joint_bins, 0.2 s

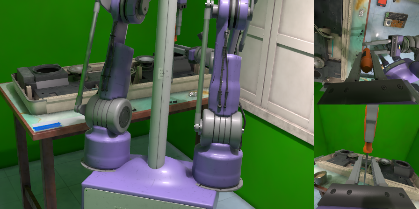R joints -8 9 126 95 52 79, 482 89 273, 50 87 0, 87 -50 0, 26. L joints -11 17 63 -2 82 161, 480 85 341, 0 0 -100, -50 -87 0, 26. Torso joints 272. Camera -1239 -257 740, 90 21 -38, 24 -97 3

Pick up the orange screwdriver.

128 128 128 128 128 128 83 128 128 128 128 128 128 0 128
